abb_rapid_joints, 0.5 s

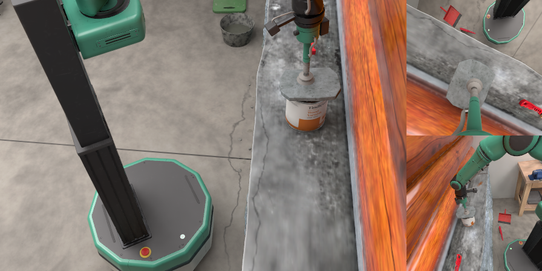R joints 41 40 10 78 -3 46 -39, 458 -359 1134, 5 -9 -99, 0 100 -9, 0. Torso joints 936. Camera -48 -1002 1907, 20 60 -78, 92 -39 -7
MoveAbsJ [41.1,39.9,10.3,78.2,-2.6,46.2,-39.5], vmax, fine, tool0;
g_MoveTo 0.0;
Set_torso [936.2];

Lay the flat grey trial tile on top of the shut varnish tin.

MoveAbsJ [41.1,39.9,10.6,78.6,-2.7,45.4,-39.3], vmax, fine, tool0;
g_MoveTo 40.0;
